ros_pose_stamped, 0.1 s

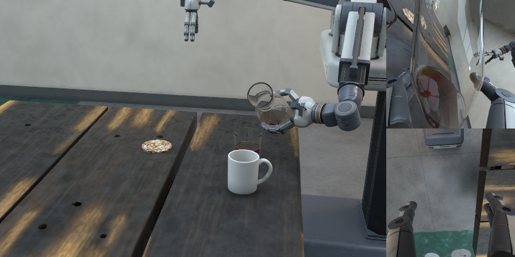R 650 61 1049, 0 0 -100, 0 100 0, 126, tips 0 -75 146, 12 74 147, -12 74 147. L 331 497 916, 87 -47 -14, -16 -55 82, 86, tips 0 47 145, 12 -55 146, -12 -57 146. Camera 313 2033 1466, 15 -91 -38, -99 -17 0
right_pose: {position: {x: 0.6500, y: 0.0611, z: 1.0492}, orientation: {x: 0.000, y: -1.000, z: 0.001, w: 0.001}}
right_gripper: {position: 0.1261}
right_thumb: {thumb_x: 0.0000, thumb_y: -0.0749, thumb_z: 0.1456}
right_index: {index_x: 0.0115, index_y: 0.0736, index_z: 0.1467}
right_middle: {middle_x: -0.0115, middle_y: 0.0736, middle_z: 0.1467}
left_pose: {position: {x: 0.3307, y: 0.4967, z: 0.9162}, orientation: {x: 0.733, y: 0.182, z: 0.485, w: 0.440}}
left_gripper: {position: 0.0864}
left_thumb: {thumb_x: 0.0000, thumb_y: 0.0475, thumb_z: 0.1452}
left_index: {index_x: 0.0115, index_y: -0.0549, index_z: 0.1463}
left_middle: {middle_x: -0.0115, middle_y: -0.0572, middle_z: 0.1460}

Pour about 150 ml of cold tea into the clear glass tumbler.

right_pose: {position: {x: 0.6501, y: 0.0610, z: 1.0492}, orientation: {x: 0.000, y: -1.000, z: 0.000, w: 0.000}}
left_pose: {position: {x: 0.3165, y: 0.5187, z: 0.9245}, orientation: {x: 0.747, y: 0.160, z: 0.515, w: 0.389}}
left_gripper: {position: 0.0717}
left_thumb: {thumb_x: 0.0000, thumb_y: 0.0241, thumb_z: 0.1424}
left_index: {index_x: 0.0115, index_y: -0.0325, index_z: 0.1465}
left_middle: {middle_x: -0.0115, middle_y: -0.0307, middle_z: 0.1454}
